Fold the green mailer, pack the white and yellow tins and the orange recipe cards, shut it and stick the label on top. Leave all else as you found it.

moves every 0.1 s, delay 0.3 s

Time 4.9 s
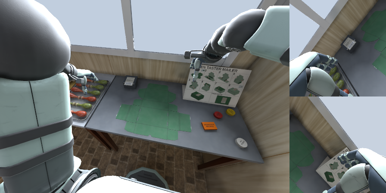C550 R555570345500600500520500598081t513490603i518589604m503590605r489590602e573512254 L432590343500600500480500402081t513510603i518411604m503411605r489410602e466513278

Ri496500500m500460486r500467495
Ri496500500m501452466r501448473
Ri497500500m502465461r502456458
Rm502485471r502477459
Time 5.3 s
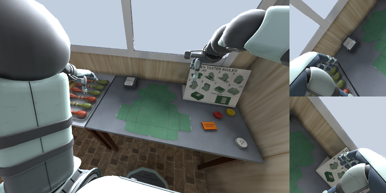C550 R555570345500600500520500598081t513490603i517589604m503580605r489584603e573512254 L432589344500600500480500402081t513510603i518411604m503411605r489410602e466512279

hold
R500499499r500500492
R500500499t500501500m500500498r500500497 L501500499t500499500i500501500m500501500r500501500
R501514494502497500500t500504501i500497501r500500499 L511510497502503499500t500496501i500504501m500504500r500504500
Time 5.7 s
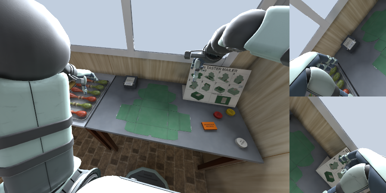C550 R555570345500600500520500598061t513490603i513589604m505537565r491534561e573512254 L432590344500600500480500402081t513510603i518411604m503411605r489410602e466512278

R502532488505494500500t500507501i500493501 L525525494505506497500t500493501i500507501m500508500r500508500
R503542483507492501500t500509501i500490501 L534532492507508497500t500491501i500509501m500510500r500510500
R503545482508491501500t500511500i500489500 L536534491507509497500t500489500i500510500m500511500r500511500
R502545482508491501500t500511500i500490500 L535535491507509496500t500489500i500510500m500511500r500511500
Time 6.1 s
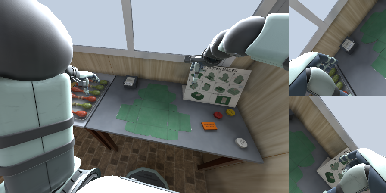C550 R556577343500600504515496599056t513493604i513586605m505537562r492534556e578513253 L437595343502600504475504403080t513507604i518415605m503414605r490414602e468513280

R500544483507491500500t500506500i500494500 L533535492507508496500t500498500i500501500m500501500r500505500
R500545483507491500500t500505500i500495500 L533535492507508496500t500485500i500508500m500505500r500505500e498517525
R500545484507491501500t500506500i500495500 L533534492507509496500t500497500i500502500m500502500r500501500e496521528
R501545483508491501500t500499500i500499500 L535535492507509496500t500497500i500503500m500505500r500503500e491525531
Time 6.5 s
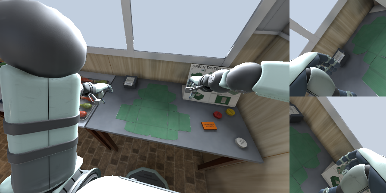C550 R556595337498599514504486599039t513504604i513574605m505537562r492534556e587517252 L451609340507599512464514408057t513496604i518426605m503426605r490426602e467516284

R502544483508491500500t500501500i500499500 L535535492507509496500t500493499i500504500m500504500e487529533
R501545483507490500500 L534534491507509496500t500501500i500501500m500502500e476531533
R501546483507490501500 L533535491507509496500e467535533
R500545483508491501500 L532535492507508497500e464543531
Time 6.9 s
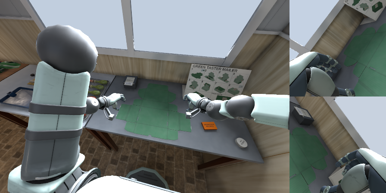C550 R556617330494596526489474596034t513507605i513570605m505537562r492534556e602531256 L468626337516596522452527416048t513490605i518429606m504429605r490429602e464528299

R501545484508491500500 L532536493507508497500e464551529
R502545486507492500500 L530537493506507497500e471557524
R502545489506494500500 L527540493505506497500e481561519
R500546492504495500500 L523542494e496556513
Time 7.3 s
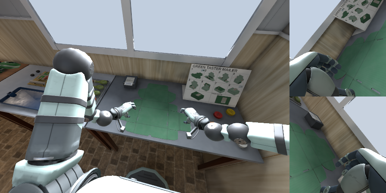C550 R557637323489593535477464590033t513508604i513570605m505537562r492534556e617557256 L483642334523593529444537426048t513491605i518430606m504430605r490430602e449547313

R499546495503497500500 L519543495501502499500
R499532497502498500500 L513531496
R499513498 L506513497
hold
